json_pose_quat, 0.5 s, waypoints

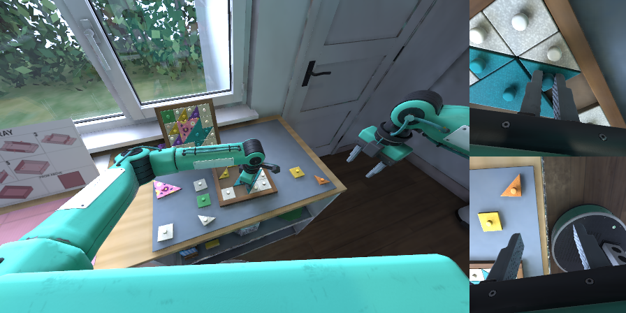R 432 -431 993, -1 0 -100, -92 -40 1, 60. L 493 -82 800, 0 -1 -100, -88 47 0, 13. Base. Head -2 49. Camera 133 -6 1402, 66 -2 -75, -4 -100 0
{"right": {"position": [0.432, -0.431, 0.993], "rotation": [0.002, 0.836, -0.548, -0.002], "gripper": 0.060}, "left": {"position": [0.493, -0.082, 0.800], "rotation": [0.001, 0.515, -0.857, 0.002], "gripper": 0.013}, "base": [0.000, 0.000, 0.000], "head": [-0.038, 0.849]}

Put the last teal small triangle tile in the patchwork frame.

{"right": {"rotation": [0.003, 0.836, -0.548, -0.001]}, "left": {"position": [0.494, -0.082, 0.801], "gripper": 0.028}, "head": [-0.040, 0.849]}
